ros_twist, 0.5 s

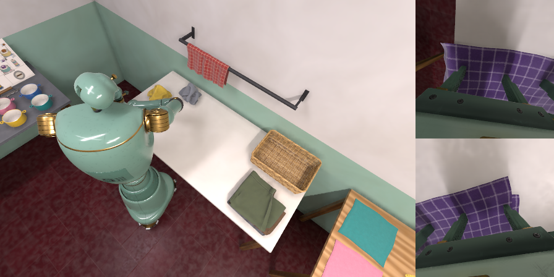R 358 -43 15, 0 0 -100, -71 -70 -1, 81. L 481 93 15, -1 1 -100, -71 -71 0, 81. Base. Camera -544 -381 1288, 50 -10 -86, -9 -99 6

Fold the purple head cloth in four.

right_twist: {linear: {x: 0.000, y: 0.000, z: -0.004}, angular: {x: 0.00, y: 0.00, z: 0.00}}
right_gripper: {position: 0.078}
left_twist: {linear: {x: 0.000, y: -0.001, z: -0.005}, angular: {x: 0.00, y: 0.00, z: 0.00}}
left_gripper: {position: 0.078}
cmd_vel: {linear: {x: 0.000, y: 0.000}, angular: {z: 0.000}}
